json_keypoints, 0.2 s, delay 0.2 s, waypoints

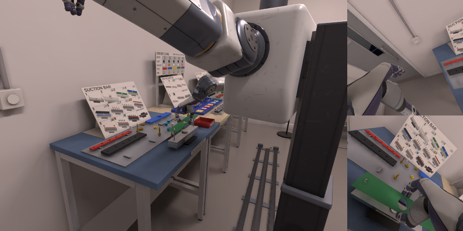R 439 -129 955, 0 1 -100, 98 19 0, 44, tips 16 18 124, 24 76 125, 7 76 125, -10 43 56, -22 42 51. L 353 353 1378, 0 0 -100, -88 -48 0, 96, tips 15 12 123, 21 -106 124, 4 -106 125, -13 -107 122, -28 -104 102. Base. Camera -115 624 1257, 62 -74 -28, -77 -64 1
{"right": {"points": [438.8, -131.1, 1075.5, 407.6, -135.6, 955.3, 470.3, -123.4, 955.6], "thumb": [15.6, 17.5, 124.4], "index": [24.4, 76.4, 125.2], "middle": [6.7, 76.5, 124.9], "ring": [-9.8, 42.7, 56.1], "little": [-21.9, 42.0, 50.7]}, "left": {"points": [353.2, 353.3, 1497.9, 302.5, 325.3, 1377.9, 404.3, 380.9, 1377.9], "thumb": [15.0, 12.0, 123.1], "index": [21.1, -105.7, 124.2], "middle": [4.0, -106.2, 125.3], "ring": [-12.5, -106.9, 121.5], "little": [-28.1, -104.4, 102.2]}, "base": [0.0, 0.0, 0.000]}

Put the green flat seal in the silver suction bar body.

{"right": {"points": [438.9, -129.8, 1065.5, 414.9, -134.4, 945.4, 462.9, -124.6, 945.5], "thumb": [18.8, 50.8, 114.4], "index": [22.0, 58.9, 121.1], "middle": [6.2, 60.0, 120.0], "ring": [-9.9, 43.0, 56.1], "little": [-21.6, 42.0, 50.6]}, "left": {"points": [353.7, 354.4, 1498.6, 302.4, 326.4, 1378.8, 404.7, 381.1, 1378.3]}, "base": [0.1, -0.6, 0.000]}
